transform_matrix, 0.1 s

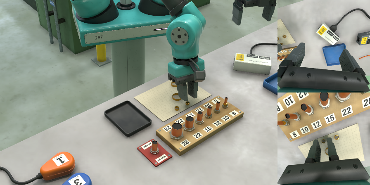R 737 4 45, 25 4 -97, 17 -99 0, 21. L 598 259 192, 0 0 -100, 0 100 0, 94. Camera 1524 -361 729, -76 21 -62, 26 97 0
right matrix: 0.953 0.172 0.252 0.737 0.166 -0.985 0.044 0.004 0.255 0.000 -0.967 0.045; gripper: 0.021
left matrix: -1.000 0.000 0.000 0.598 0.000 1.000 0.000 0.259 0.000 0.000 -1.000 0.192; gripper: 0.094

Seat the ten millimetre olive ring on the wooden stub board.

right matrix: 0.953 0.172 0.252 0.740 0.166 -0.985 0.045 0.006 0.255 -0.001 -0.967 0.039; gripper: 0.025
